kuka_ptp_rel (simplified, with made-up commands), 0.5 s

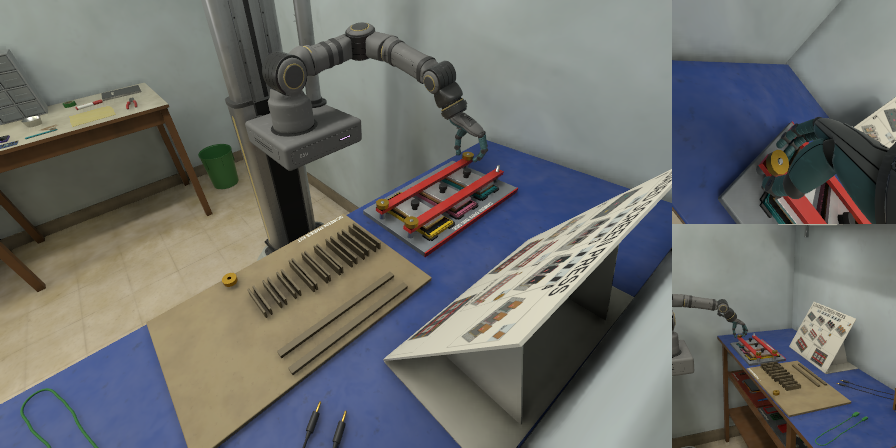R joints -90 80 -81 98 -86 -44 159, 503 288 840, 0 0 -100, 99 15 0, 39, tips 12 14 104, 21 66 105, 5 66 105. Torso joints 519. Base. Camera 947 -443 1288, -65 41 -64, 59 80 -9

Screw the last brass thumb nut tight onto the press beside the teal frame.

PTP_REL {A1 -0.33, A2 -2.85, A3 -3.01, A4 0.99, A5 -3.30, A6 -2.81, A7 0.52}
GRIP(39.6)
SET_index({index_x 0.1, index_y -1.2, index_z -0.2})
